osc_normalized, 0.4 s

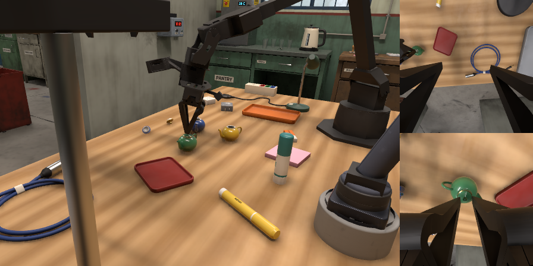R 359 -69 56, 13 16 -98, -52 85 7, 16. L 320 146 266, 1 0 -100, 2 100 0, 66. Camera -7 396 276, 54 -76 -37, -81 -59 4

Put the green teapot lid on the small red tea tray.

[0.001, -0.006, -0.011, -0.005, -0.003, 0.004, 0.90, 0.000, 0.000, 0.000, 0.000, 0.000, 0.000, -1.00]
